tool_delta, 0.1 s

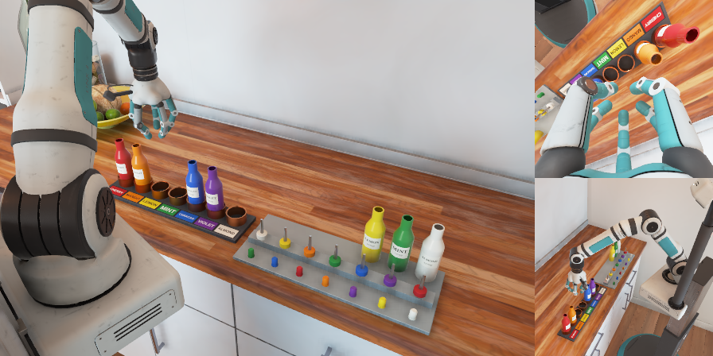R -309 544 1029, -1 100 0, 47 0 88, 40, tips 0 -28 147, 27 -8 146, 16 23 146, -16 22 147, -26 -9 147. Base. Camera 774, -1 57 82, 100 1 0

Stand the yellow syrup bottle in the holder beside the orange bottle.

R447503503500499500501i500500499m500501500r500500499l500500500 B500500500
